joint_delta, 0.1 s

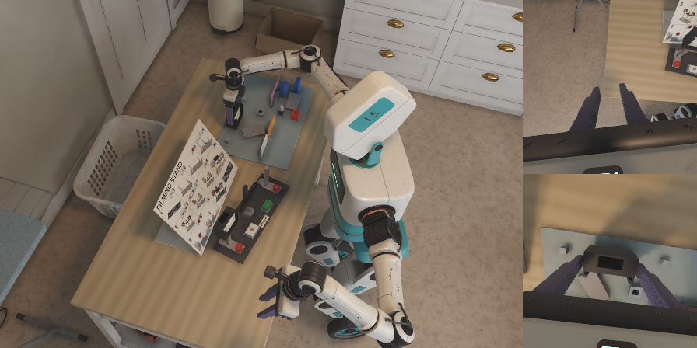R joints 90 75 -97 77 -88 83 25, 450 -544 83, 0 0 -100, -39 -92 0, 106. L joints 137 80 -97 102 -79 102 13, 429 428 380, 43 -8 -90, -20 -98 -1, 39. Torso joints 334. Base. Camera 507 923 1780, -7 -56 -83, -100 10 2

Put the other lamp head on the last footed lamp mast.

R494497492497502486500460 L500500500500500500500500 B500500500
